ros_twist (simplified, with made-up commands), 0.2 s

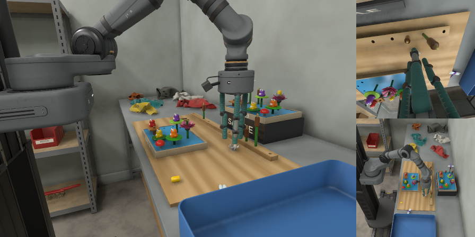R 559 -99 56, -2 0 -100, 59 -81 -1, 39. Base. Camera 220 -595 279, 30 92 -26, 95 -32 -5

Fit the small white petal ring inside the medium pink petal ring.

twist: {linear: {x: 0.005, y: -0.005, z: -0.044}, angular: {x: -0.02, y: -0.07, z: 0.01}}
gripper: {position: 0.039}
cmd_vel: {linear: {x: 0.000, y: 0.000}, angular: {z: 0.00}}
